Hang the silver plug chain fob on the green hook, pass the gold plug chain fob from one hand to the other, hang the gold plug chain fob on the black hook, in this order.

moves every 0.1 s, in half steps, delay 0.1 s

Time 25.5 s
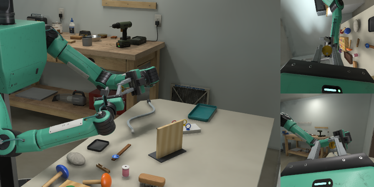C519 R475616589512469594596479481044e377655539 L481622598437511423531595489029e456644706

R486502475484526523500 L528528474524488472500
R486502473484526523500 L528528474524488472500
R486502473486526523500 L530528473524488472500
R486504473486526523500 L530528473524488472500
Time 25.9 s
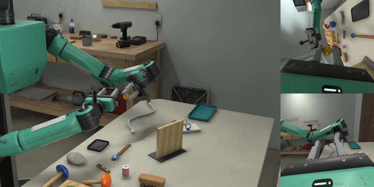C519 R472617583534484593593493465044e365653528 L487629592448537423550586508029e461636704

R486504473486524523500 L528528476522488472500
R486502475484524523500 L528528478522490472500
R486502473484526523500 L530528477524488472500e518460478
R484502471484526523500 L532526477524488472500
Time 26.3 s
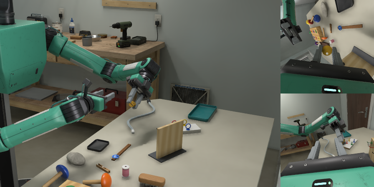C519 R469618577552502586585504448044e354646516 L494636586464559427565572526029e464629700

R484504471484524523500 L532526477522488472500
R484502471484524523500 L530526477522490472500
R484502473486526523500 L530524477524488472500
R484502473486526523500 L532524479524488472500
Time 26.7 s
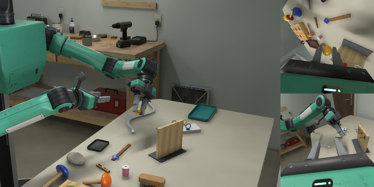C519 R466619570565522573573511432044e345632505 L501642580484576437575551543029e467621695

R482504471484524523500 L530524479522490472500
R486502477488520519500 L531526481522490472500
R493500491 L527528484524488472500
R498500500498502502500 L527528486524488472500
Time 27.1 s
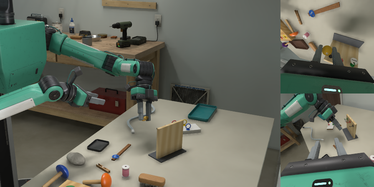C519 R463620564571540558557514419044e340620498 L508648575505587451579526556029e468615686

L525530486522488472500
L517522491516492477500
L506510500
L500500504502498498500
